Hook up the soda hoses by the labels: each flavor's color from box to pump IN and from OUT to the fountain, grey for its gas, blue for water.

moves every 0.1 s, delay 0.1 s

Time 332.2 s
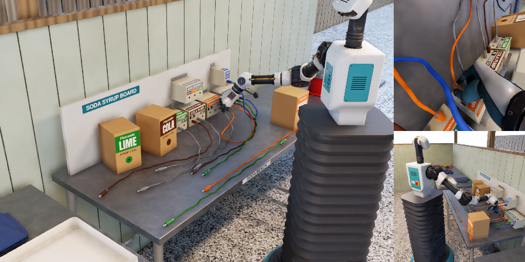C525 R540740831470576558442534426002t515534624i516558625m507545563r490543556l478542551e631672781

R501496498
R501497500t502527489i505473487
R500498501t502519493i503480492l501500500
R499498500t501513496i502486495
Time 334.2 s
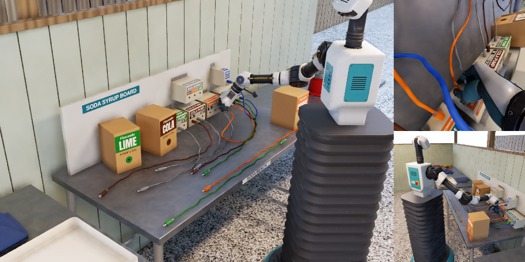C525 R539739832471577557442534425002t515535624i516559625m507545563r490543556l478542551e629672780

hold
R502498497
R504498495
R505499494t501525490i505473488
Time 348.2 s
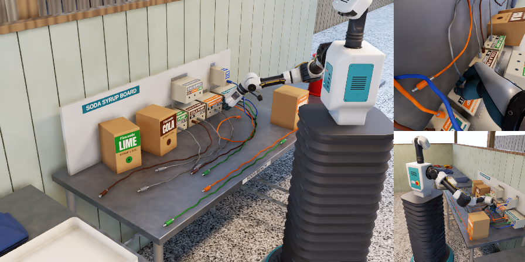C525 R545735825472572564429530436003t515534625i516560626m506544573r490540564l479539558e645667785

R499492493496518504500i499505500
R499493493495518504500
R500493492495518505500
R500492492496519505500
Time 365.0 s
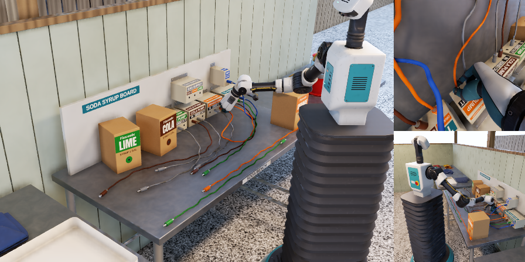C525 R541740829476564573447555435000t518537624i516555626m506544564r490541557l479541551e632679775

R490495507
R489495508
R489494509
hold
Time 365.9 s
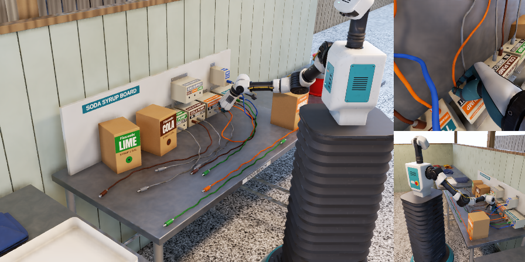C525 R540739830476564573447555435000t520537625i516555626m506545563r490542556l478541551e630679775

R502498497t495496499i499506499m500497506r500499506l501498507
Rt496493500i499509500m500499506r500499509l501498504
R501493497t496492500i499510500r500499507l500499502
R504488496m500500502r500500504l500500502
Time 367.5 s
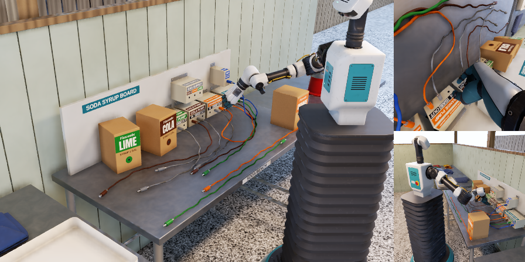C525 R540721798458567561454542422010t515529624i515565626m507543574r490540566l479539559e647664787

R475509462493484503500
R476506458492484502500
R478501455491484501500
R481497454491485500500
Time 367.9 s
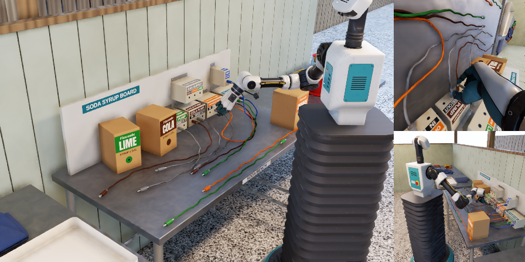C525 R529724780444572541473531409010t515529624i515565626m507543574r490540566l479540559e639678777

R484493453491485499500
R487491456491486498500
R492492472494491499500
R498496490
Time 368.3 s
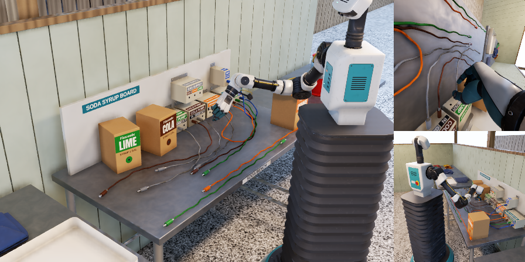C525 R523722763439576522490521403010t515529624i515565626m507543574r490540566l479540559e632684770

hold
hold
hold
hold
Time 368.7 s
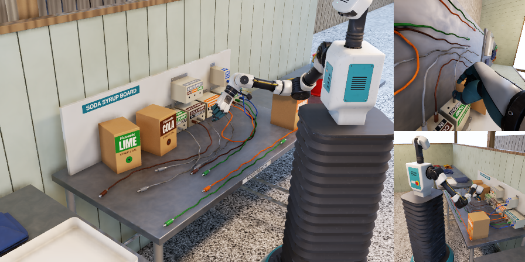C525 R523722763439576521491520402010t515529624i515565626m507543574r490540566l479540559e631684769

B501500504
B502501514
B505502528
B507503542
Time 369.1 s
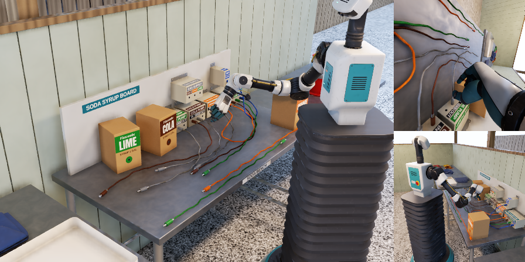C525 R520722759438576519494520402010t515529624i515565626m507543574r490540566l479540559e629684769

B509503554
B510504564
B511505569
B512505573
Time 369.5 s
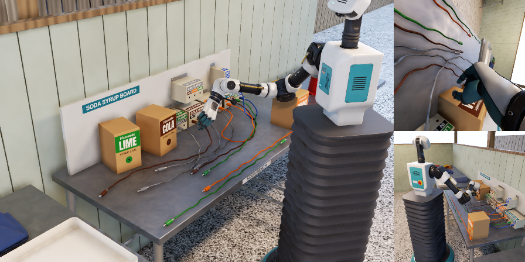C525 R502722734436576509511520403010t515529624i515565626m507543574r490540566l479540559e610684763

R500498498 B512505571
B511505568
B509504561
B508503550
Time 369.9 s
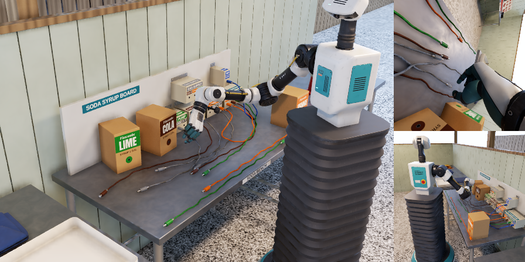C525 R486722695436576494533520408010t515529624i515565626m507543574r490540566l479540559e581684747

B506503537
B504502523
hold
hold
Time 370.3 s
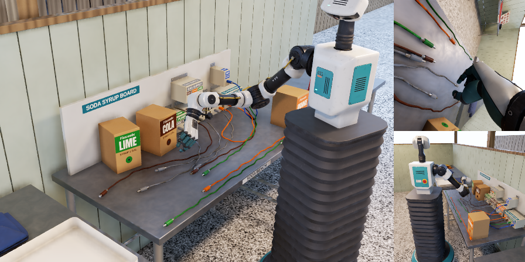C525 R483722681436576489540520411010t515529624i515565626m507543574r490540566l479540559e574684740

R502500501500499499500 B500500500
R506508504499494496500
R510517505497489492500
R513521507495486492500
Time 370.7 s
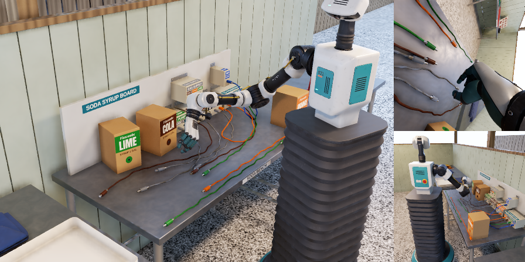C525 R485726683442580482548516414010t515529624i515565626m507543574r490540566l479540559e572683741

R516519505494485493500
R518517503493485495500
R519515501492485497500
R520515499491486500500
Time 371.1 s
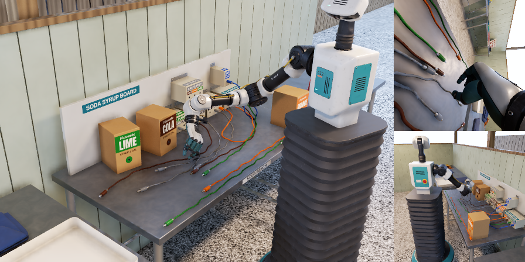C525 R493734684454580462567503426010t515529624i515565626m507543574r490540566l479540559e571682742

R520516498491487501500
R517514497493489502500
R513509497496492502500
R508505498498496501500
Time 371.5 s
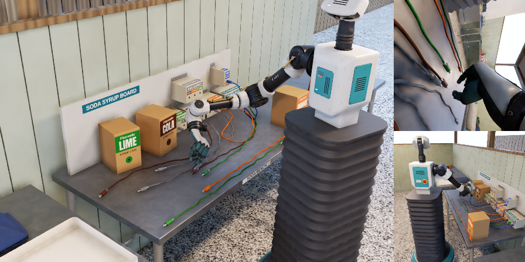C525 R500740682459575447578498437010t515529624i515565626m507543574r490540566l479540559e573683741

hold
hold
hold
R508480490t500503499i500496499r500500499
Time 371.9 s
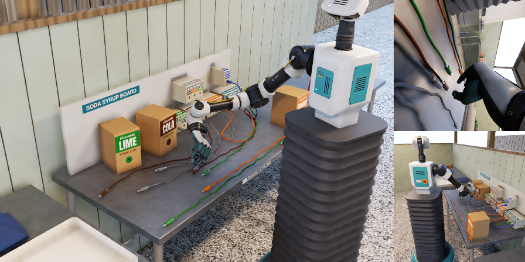C525 R500741682460574446578498438010t515529624i515565626m507543574r490540566l479540559e573683741

R515464479t500508498i501492498m500500498r500500498l500500498
R520465467t500503499i500497499m500501500r500500499l500499500
R520478458t501506499i501494499m500500499r500500498l500500499
R518491451500501500500t500496501i499504501m500500502r500500501l500500501
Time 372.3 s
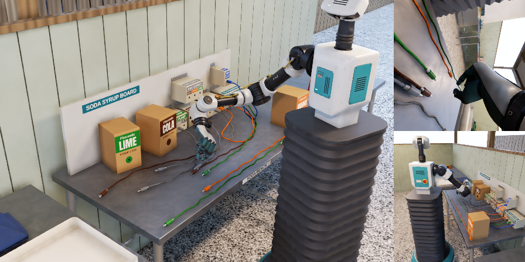C525 R508729670460574447578498438003t515534623i516560624m507544573r490540565l479539559e577684743

R515501451
R513511456
R510517464
R507520476500501500500
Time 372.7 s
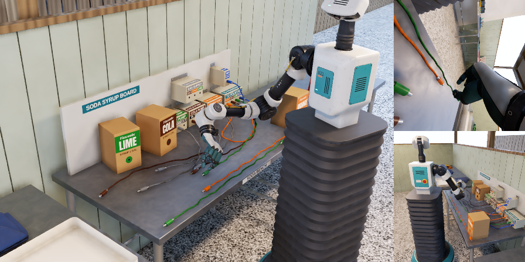C525 R513733651459574447578498437008t515530624i515563625m507543575r490540566l478539559e582696725

R504519488
R502515495
R502511498
R501506500
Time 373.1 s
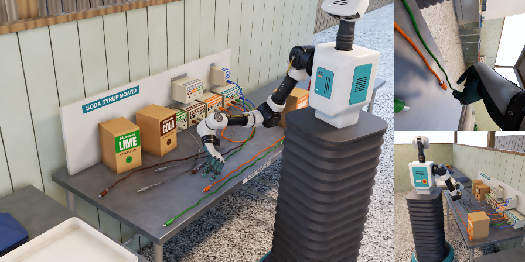C525 R514740648459574447577498436008t515530624i515563625m507543575r490540566l478539559e584699720

R501501500
hold
hold
R507478501
R513461505
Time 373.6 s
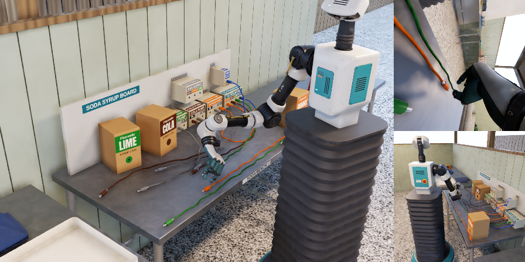C525 R514740648459574447577498436008t515530624i515563625m507543575r490540566l478539559e585698721

R509470523
R501492542500499500500
R490507549
R481514547
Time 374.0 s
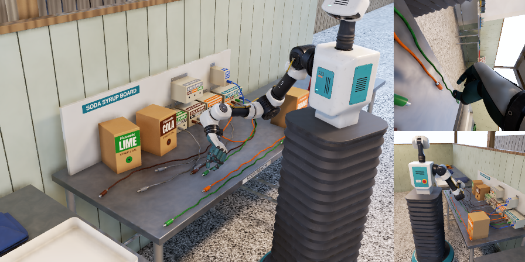C525 R516731661459575447578498437008t515530624i515563625m507543575r490540566l478539559e583689740

R475516540
R474514533
R478511524500499500500
R482508517
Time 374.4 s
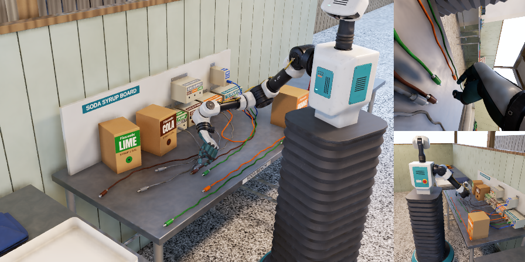C525 R506738677459574447578498437008t515530624i515563625m507543575r490540566l478539559e576684743

R486505511500500500500
R490503508
R495501504
hold
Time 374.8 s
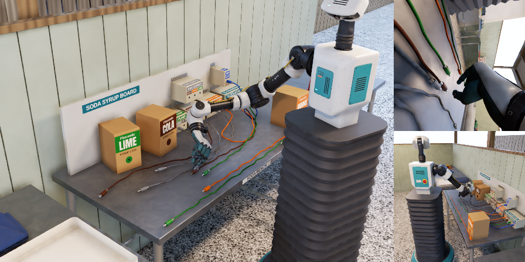C525 R500741682460574446578497438008t515530624i515563625m507543575r490540566l478539559e573683740

R501499499
hold
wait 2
R499506497500499500500t500498500i500502500
R498514495500498500500
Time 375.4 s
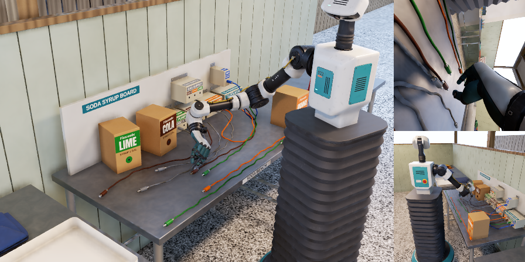C525 R500741682460574446578498438008t515530624i515563625m507543575r490540566l478539559e572684739

R498516494
R499513496501499500500
R500510498
R501507498
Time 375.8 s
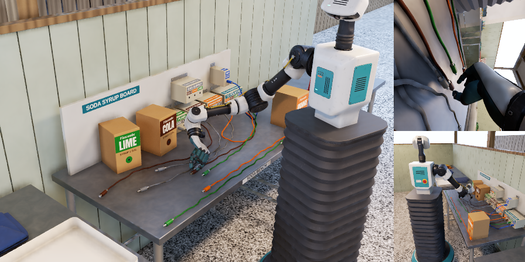C525 R499748680461574446580498439011t515528624i515565625m507543575r490540566l478539559e571687733

R501505499500500500500
R501504500
R502502501
R504500503
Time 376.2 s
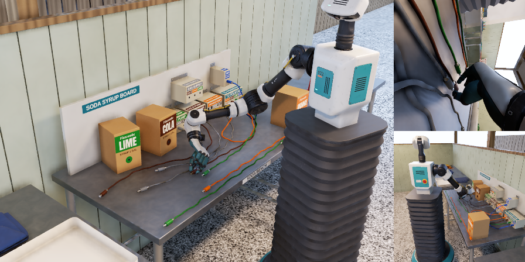C525 R499751680461574446580497440011t515528624i515565625m507543575r490540566l478539559e570687731

R505499504
R504499504
R503500503
R502501501
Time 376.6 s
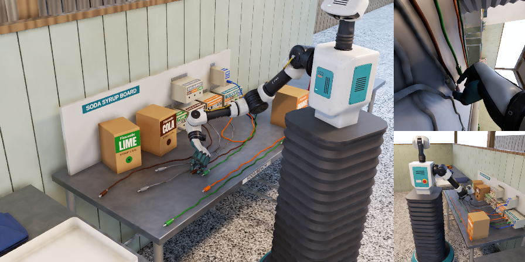C525 R500751682461574446580497440011t515528624i515565625m507543575r490540566l478539559e571687733

hold
hold
Rt502504501i500497501
hold
Rt501505500i500495500
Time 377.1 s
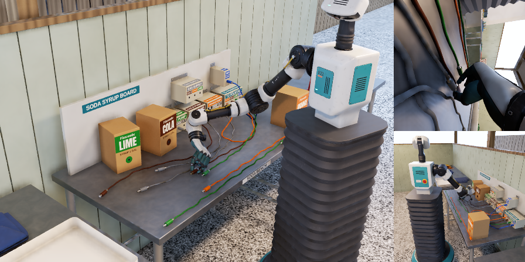C525 R500751682461574446580498439010t514529625i515564626m507543575r490540566l478539559e571687733

Rt502507500i501492500
Rt501507499
Rt502502500i501496499
Rt502511496i502486495m500500498r500500499l501500499
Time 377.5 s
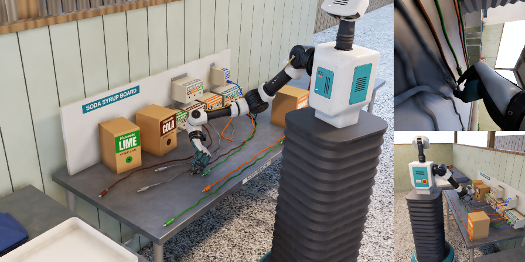C525 R501751682461574445580497440004t514533625i515561627m507543575r490540566l478539559e571687733

Rt503522491i504476489m500500497r500500497l501500497
Rt504530487i506470485m500500497
Rt504528488m500500497r500500497
Rt507527488i498472486m500500497r500500497l501500498
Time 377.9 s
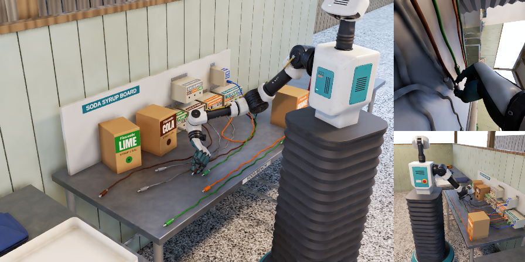C525 R500750681461573445580497440000t512536623i523558626m507543572r490540564l479539557e571687733

Rt511528488m500500497l501501498
Ri505471486m500500497r500500497l500500498
R500497498t510528488m500500497r500500497l500500498
R500480497501503501500
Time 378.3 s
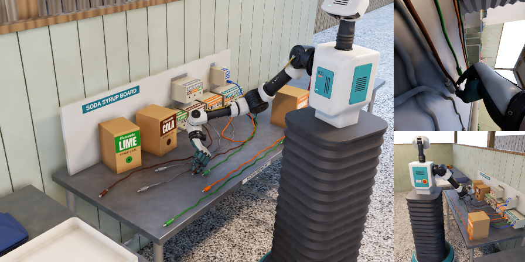C525 R501751682461574445580497440001t509535624i516558626m507544568r490540560l479540554e571687734

R501460495501506501500t509526490i505474488m500500497r500501497l500501498
R505450492501510500500t507517494i503481492m500500497l500501498
R508448489500514500500t507519493i503480491
R509449487500516501500t506522492i504477490m500501498r500501499l500501499
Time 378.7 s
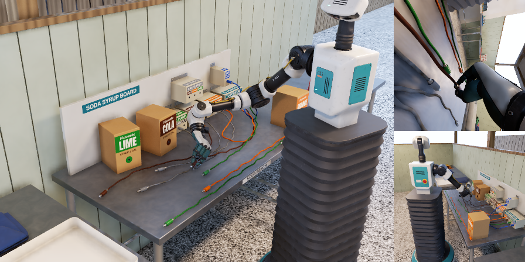C525 R501736680455575452572499431002t510534624i516558625m507544564r490541557l478541552e576680748

R508452486500515501500t506526490i505475489
R506470490500509500500t506529488i505472487r499502499
R502489495t506530487i504472486
hold
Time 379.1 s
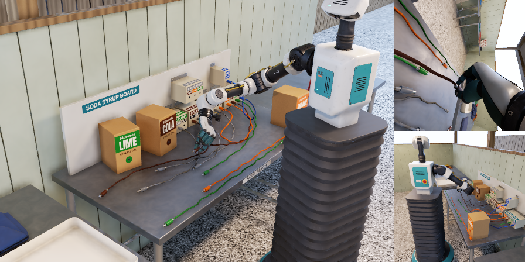C525 R504720677447575461559500419002t509534624i517557625m507545563r490542556l478541551e578671758

hold
hold
hold
hold
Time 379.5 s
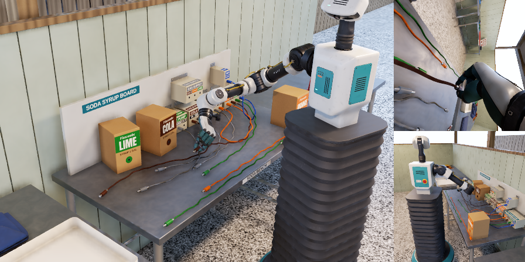C525 R503720677447575460559499420000t506536623i517557625m507545563r490543556l478541551e578671758

R501499498
hold
hold
Rt512528489
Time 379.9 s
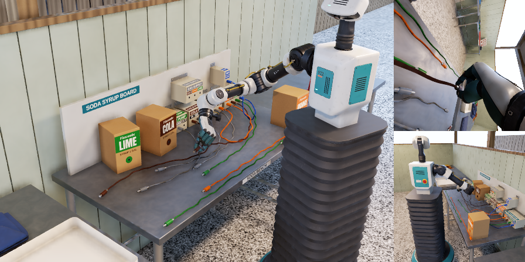C525 R503720677447575460559499420000t505536623i517557625m507545563r490543556l478541551e578672757

hold
hold
B500500499
B500500493
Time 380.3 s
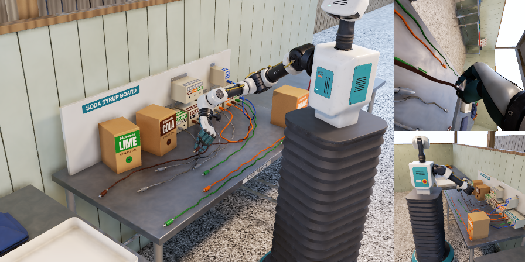C525 R503720677447575460559499419000t506536623i517557625m507545563r490543556l478541551e578672757

B499499481
B498499468
B498499457
Rt512524491i503476488 B498499447
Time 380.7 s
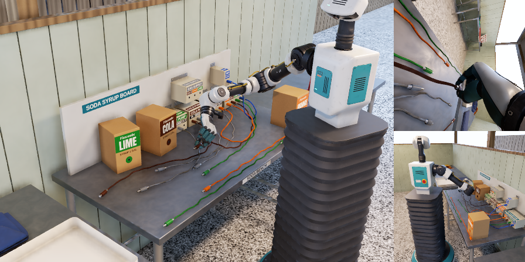C525 R505720686444575464554499416000t506536623i517557625m507545563r490543556l478541551e583672761

Rt511516495i502483493m500501499r500501499l500501499 B497498439
Rt510512497i501487495 B496498431
B496498427
B497498424
